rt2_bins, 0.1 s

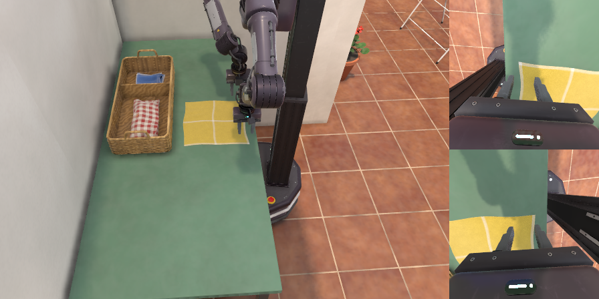R 140 -5 66, 0 -1 -100, -99 -15 0, 44. L 89 229 59, 0 0 -100, 99 14 0, 43. Base. Camera 79 1256 1149, 6 -64 -76, -100 -10 0

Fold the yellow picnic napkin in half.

0 126 129 128 128 128 128 153 128 128 128 128 128 128 155 128 128 128
